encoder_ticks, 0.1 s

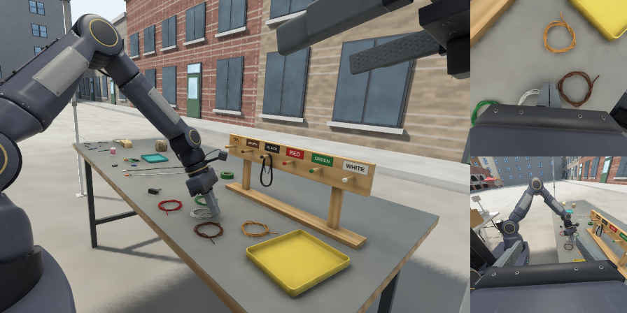R joints 55 14 50 93 44 93 76, 389 -163 1199, -11 97 -24, 99 11 -1, 110. L joints 22 39 4 97 7 29 -76, 534 272 830, 29 -33 -90, -76 -66 0, 1. Torso joints 488. Camera 186 -308 1152, 56 80 -22, 82 -57 5
2679,2211,2611,3108,2544,3105,2918,110,2295,2490,2094,3147,2125,2378,1178,1,488

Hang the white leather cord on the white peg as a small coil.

2680,2211,2611,3108,2544,3106,2917,110,2288,2439,2090,3134,2119,2440,1193,3,488
